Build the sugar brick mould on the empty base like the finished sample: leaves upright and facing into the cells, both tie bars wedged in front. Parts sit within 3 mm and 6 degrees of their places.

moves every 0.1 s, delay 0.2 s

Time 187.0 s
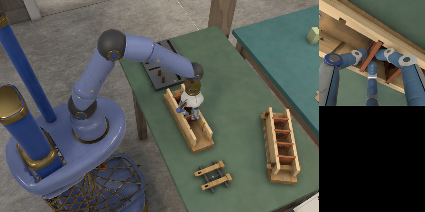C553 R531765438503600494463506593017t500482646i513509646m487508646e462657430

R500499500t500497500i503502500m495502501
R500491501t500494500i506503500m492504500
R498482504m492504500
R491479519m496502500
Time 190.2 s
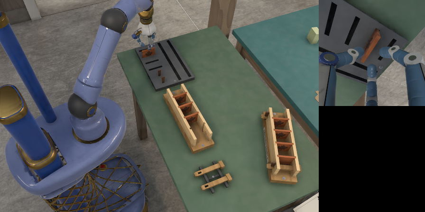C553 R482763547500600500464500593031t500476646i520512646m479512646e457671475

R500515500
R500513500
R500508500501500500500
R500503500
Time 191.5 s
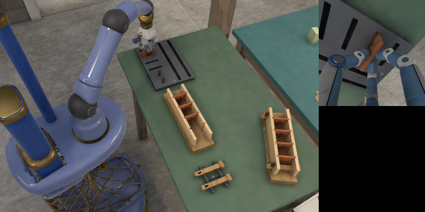C553 R482770547500600501464500593012t500486647i512508647m489507647e458672476

Rt500523485i482486484m518485484
Rt500524485i482485485m518484485
Ri479486483m521485483
Rt500523486
hold
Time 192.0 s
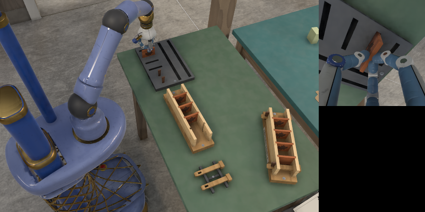C553 R482770547500600500464500593003t500488645i506506643m495506643e458672476

R500498500m521485481
R500489500
R502479496500501500500
R508473481500508500500m521485482
R515474465500516501500i479485482
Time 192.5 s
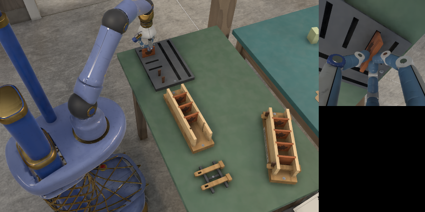C553 R482767547500600501464500593003t500488645i506506643m495506643e458672476

R520480455499526501500
R522487452499533501500
R522491451499537501500
R522492451499538501500
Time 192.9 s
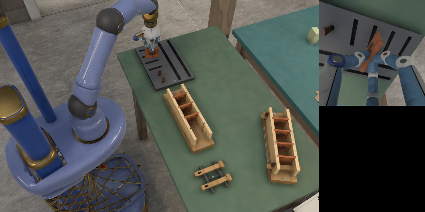C553 R488757532500600501491499600003t500488645i506506643m495506643e455664466

R522492451499538500500
R522492451499538500500
R521492451499538501500
R522492451499538501500
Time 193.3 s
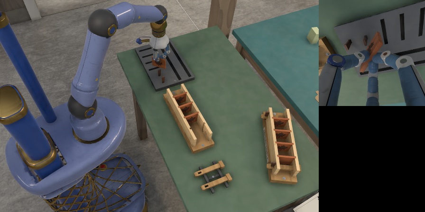C553 R497754511500600501545500589003t500488645i506506643m495506643e451657455

R522492451499538501500
R522492451499537501500
R521492451500537500500
R522492452500538500500
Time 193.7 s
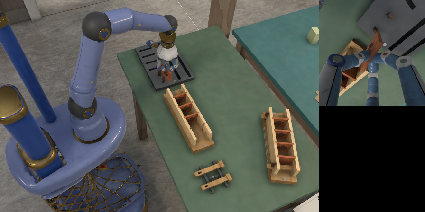C553 R507751490498600501586501551003t500488645i506506643m495506643e448654447

R521491452499538500500
R522492451499537501500
R522492451500537500500
R522492451500538500500
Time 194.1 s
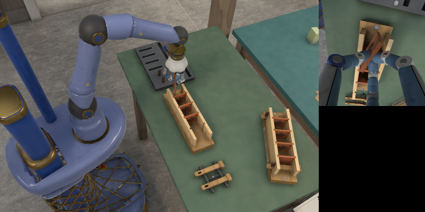C553 R516747470499600502600501498003t500488645i506506643m495506643e447652441

R522492452500538500500
R522492452500538500500
R521493451499537500500
R521494451499536500500
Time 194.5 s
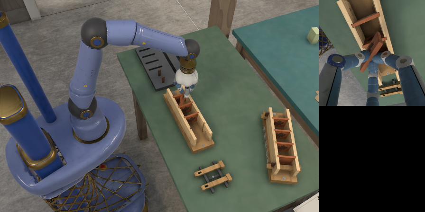C553 R525744449499600503584502445003t500488645i506506643m495506643e449652437

R521499453500533500500
R520505456500527499500
R513513470499516499500
R507516485499507499500
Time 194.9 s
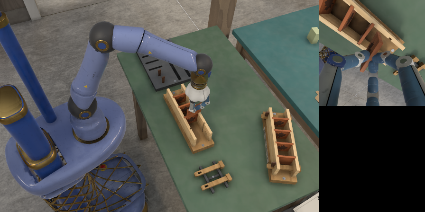C553 R534742429500600503546503411003t500488645i506506643m495506643e456654435

R502511495
hold
hold
hold
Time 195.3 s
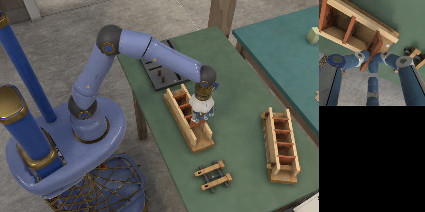C553 R537748422501600503537502407003t500488645i506506643m495506643e461657434

hold
R500500500
R500502500500500501500
R501505500499501501500
R501505500
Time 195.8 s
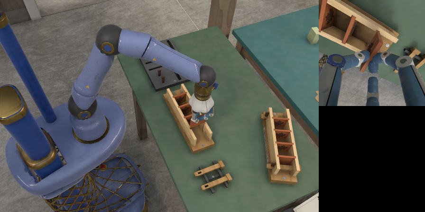C553 R537748422502600503537502407003t500488645i506506643m495506643e460656434

R500504500
R499503500
R500503500
R500503501
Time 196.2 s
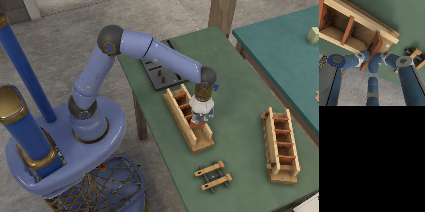C553 R537750422501600502536501407003t500488645i506506643m495506643e462657435

R500503500
R500503500
R500503500
hold
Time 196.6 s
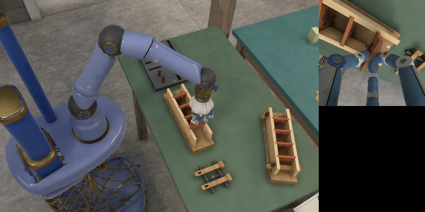C553 R537751422501600502536501407003t500488645i506506643m495506643e462657435

hold
hold
R500503500
R500508500
R500514500500501501500
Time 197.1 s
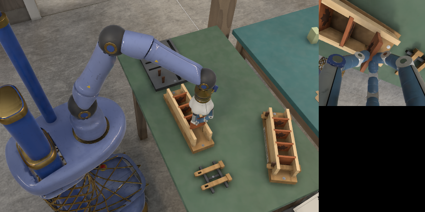C553 R537752422501600502536501407003t500488645i506506643m495506643e462658435

R500517500
R500518500
R500518500
R500515500
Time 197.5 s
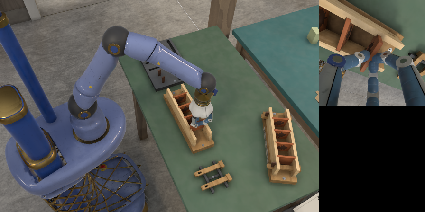C553 R537758423500600502535502406003t500488645i506506643m495506643e465659436

R500512499500500499500
R499509499
R499506500
hold
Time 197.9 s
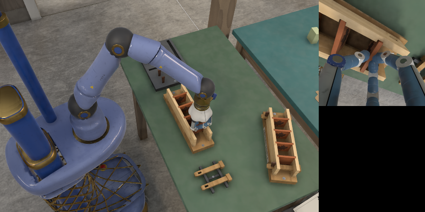C553 R537764422500600502535501406003t500488645i506506643m495506643e467661436

Rt500517490i484489487m516488487
Rt500506497i494496496m506496496
Rt500499500i501500500m499500500
Rt500499500i501501500m499501500
Rt500498500i501501500m498501500
hold
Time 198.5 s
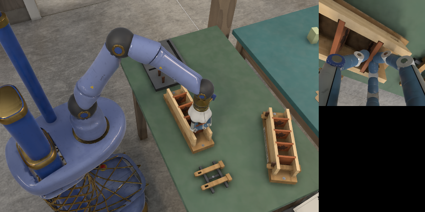C553 R536765422501600502535501406006t500486646i507507643m494507643e468661436

hold
hold
R500491500t500498500i502500500m499500500
R502483497500499500500t500491500i510504501m488504501
R509482484500496500500t500489501i513505503m484506503
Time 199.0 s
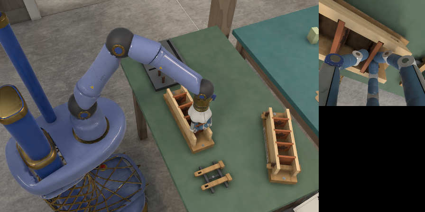C553 R536765423501600502535501406009t500485646i508508643m493508643e468661436

R517489469500492501500i512505503m487505503
R523500458500488501500i508503502m492503502
R526508453499485500500
R528512451499484499500t500499500i503501500e529523472
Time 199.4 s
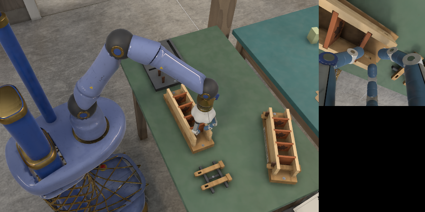C553 R540759416500600502541502409031t500475646i519512646m480512646e469661433

R528513450499483499500i502501500
R528513449499483499500
R527513451499484499500
R525513455499486499500
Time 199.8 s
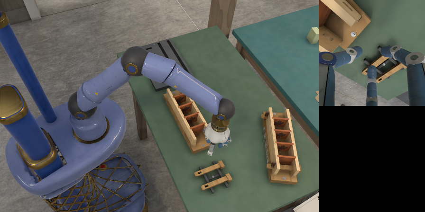C553 R551763396499600501561501420038t500473647i523513646m477513646e481671422

R521512462499488499500
R515512474499492499500
R509511485500496499500
R504507494
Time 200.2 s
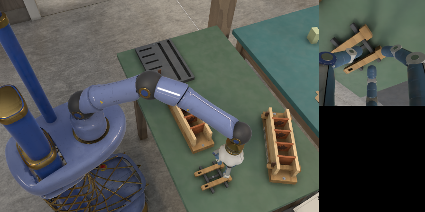C553 R562768376499600501576501435038t500473647i524514646m477513646e491686410

hold
hold
R500500500
hold
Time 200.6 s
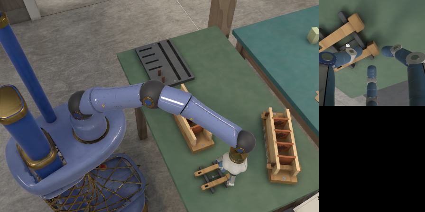C553 R564772373500600501578501438038t500473647i524514646m477513646e493690407

hold
hold
R500507500
R499515499
R499518500
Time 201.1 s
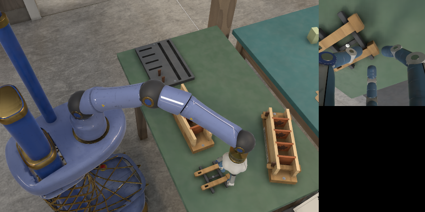C553 R564772372500600501578500437038t500473647i524514646m477513646e493690407

R500515500
R500509500
hold
hold
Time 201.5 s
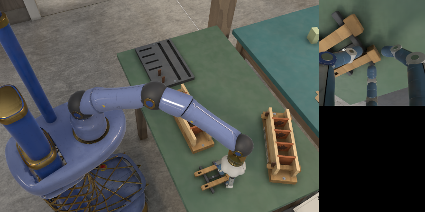C553 R564778372500600501578501437038t500473647i524514646m477513646e494692406

Rt500503500i498499500m502499500
Rt500505500i496498500m504498500
Rt500505500
Rt500505500i496498500m504498500
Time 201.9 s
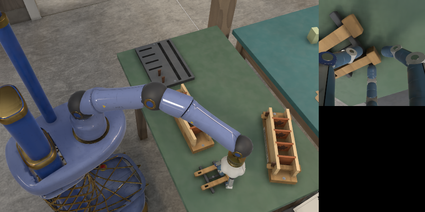C553 R564779372500600501578500437037t500474647i523513646m477513646e494692406

Rt500505500i496498500m504498500
Rt500505500i496498500m504498500
Rt500505500i496498500m504498500
Rt500505500i496498500m504498500
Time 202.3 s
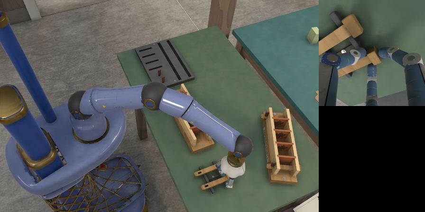C553 R564779372500600501578500437025t500481647i518511646m482511646e494692406

Rt500505498i494496497m506496497
Rt500514492i482489489m518490489
Rt500522486i472483480m528484480
Rt500524485i471483478m529483478
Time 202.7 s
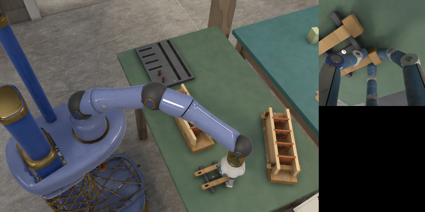C553 R564779372500600501578500437021t500483647i517510647m484509647e494692406

Rt500522486m528484479
Rt500522487i472483479
hold
hold
R501491503
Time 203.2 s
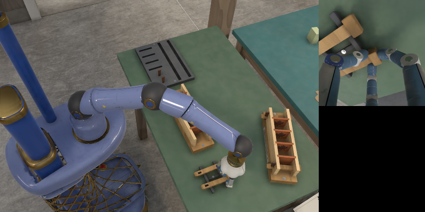C553 R564779372500600501578500437018t500485645i515510645m485509645e494692406

R504483507
R513483521
R523490535500499500500
R529495546
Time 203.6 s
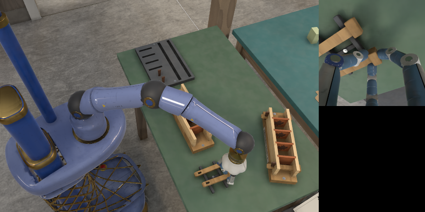C553 R565775374500600500578500437018t500485645i515510645m485509645e494691407

R531496551500499500500
R529497554
R524498556501499499500
R514499558501498499500
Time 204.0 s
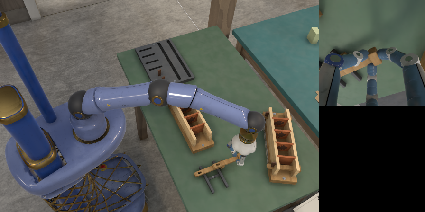C553 R577772394500600500579500438018t500485645i515510645m485509645e499698414

R504498559
R494498555500499499500
R488499547501499499500
R487499535
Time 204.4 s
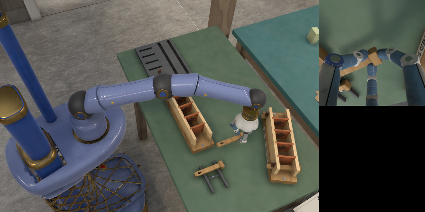C553 R582772418501600501580500440018t500485645i515510645m485509645e502702425

R491499523
R495500511
R498500503
hold
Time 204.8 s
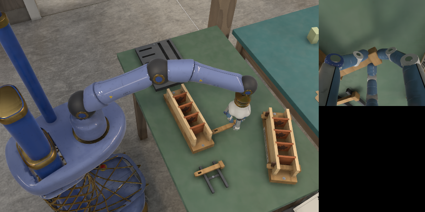C553 R578771432501600501580500441018t500485645i515510645m485509645e497693434

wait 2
R499500499
R497499499500501501500
R495499498500501502500
R495500498
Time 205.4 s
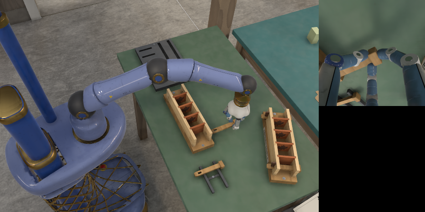C553 R577772432501600501580500440018t500485645i515510645m485509645e497692434

R495500497
R494499498
R494499498
R495500498t500521488m528485480
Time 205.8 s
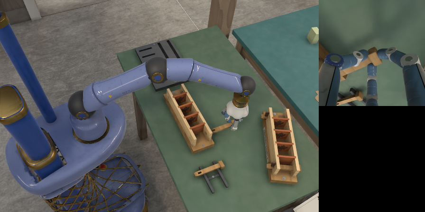C553 R575771431500600501580501440018t500485645i515510645m485509645e496691434

R495500498
R494499498
R494499498
R495500498
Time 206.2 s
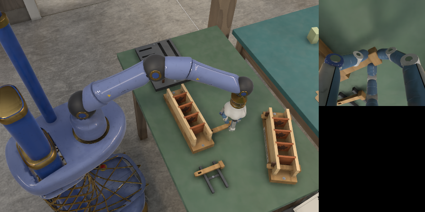C553 R573772430500600501580501440018t500485645i516510645m485509645e495688434

R495500498
R494500497
R494499497
R494499498
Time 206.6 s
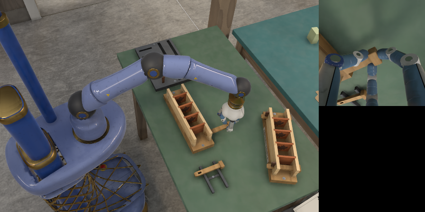C553 R570772429500600501580501440018t500485645i516510645m485509645e493686434

R495499498
R495500498
R495500497
R494500498
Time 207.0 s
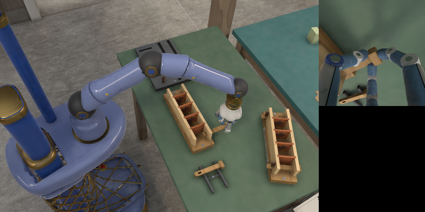C553 R568771428500600501580501440018t500485645i516510645m485509645e491683434

R494499498
R494500498
R495500497
R495500497
